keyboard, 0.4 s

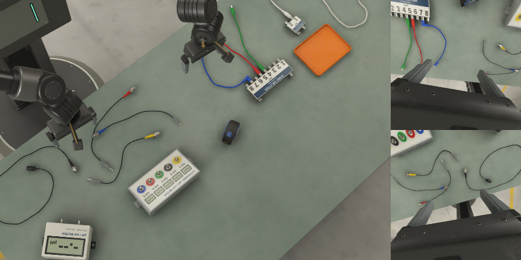R -243 1530 495, 0 100 0, -82 0 -57, 110. L 118 1533 734, 0 100 0, -82 0 -57, 110. Camera 1748, 6 95 31, 100 -6 0

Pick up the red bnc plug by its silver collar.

R> f8 L> f7
